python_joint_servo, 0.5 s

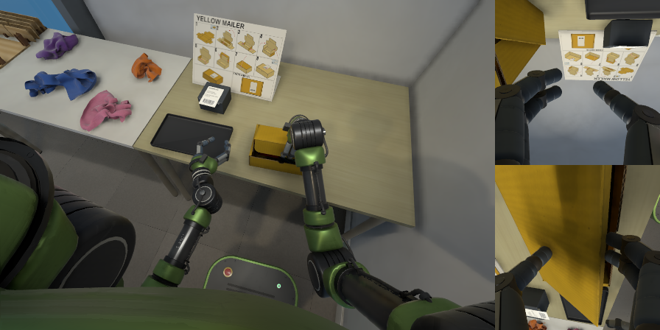R joints -23 11 107 -12 -69 -156, 584 -17 126, 17 14 -98, -98 -1 -18, 63, tips 0 -40 146, 12 40 147, -12 40 147. L joints -9 -25 116 -79 -42 -20, 524 227 132, 97 -13 -21, 15 99 8, 37, tips 0 28 146, 12 -26 147, -12 -26 147. Torso joints 558. Base. Camera 95 16 806, 47 12 -87, 24 -97 0
right.servo_j([-0.408, 0.201, 1.871, -0.211, -1.211, -2.725])
right.gripper.move(0.063)
right.move_thumb(0.000, -0.040, 0.146)
right.move_index(0.012, 0.040, 0.147)
right.move_middle(-0.012, 0.040, 0.147)
left.servo_j([-0.159, -0.435, 2.028, -1.382, -0.738, -0.353])
left.gripper.move(0.037)
left.move_thumb(0.000, 0.028, 0.146)
left.move_index(0.012, -0.026, 0.147)
left.move_middle(-0.012, -0.026, 0.147)
torso.move(0.558)
base.move(0.000, 0.000, 0.000)

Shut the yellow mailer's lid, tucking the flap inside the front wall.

right.servo_j([-0.415, 0.157, 1.862, -0.202, -1.167, -2.727])
right.gripper.move(0.049)
right.move_index(0.012, 0.036, 0.146)
right.move_middle(-0.012, 0.039, 0.147)
left.servo_j([-0.045, -0.297, 2.029, -0.906, -0.857, -0.390])
left.gripper.move(0.040)
left.move_thumb(0.000, 0.030, 0.145)
left.move_index(0.012, -0.028, 0.147)
left.move_middle(-0.012, -0.028, 0.147)
